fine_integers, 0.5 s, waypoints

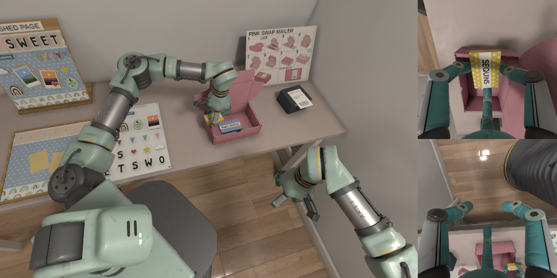R 445 -201 176, -1 0 -100, -38 92 0, 61, tips 0 -38 147, 33 19 147, -33 19 147. L 570 188 117, 2 3 -100, -8 100 3, 53, tips 0 32 147, 33 -19 146, -28 -16 146. Base. Camera 110 -123 822, 43 31 -85, 67 -74 7
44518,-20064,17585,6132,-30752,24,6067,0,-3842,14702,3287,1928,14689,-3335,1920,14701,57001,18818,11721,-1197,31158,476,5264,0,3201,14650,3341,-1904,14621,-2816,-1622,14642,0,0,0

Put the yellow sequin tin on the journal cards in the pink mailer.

44547,-20156,17556,6133,-30751,-9,5997,0,-3839,14707,3341,1878,14621,-3327,1911,14708,64897,14348,10832,348,31108,532,3752,0,2139,14325,2139,-820,14221,-2099,-1039,14428,-17,9,4
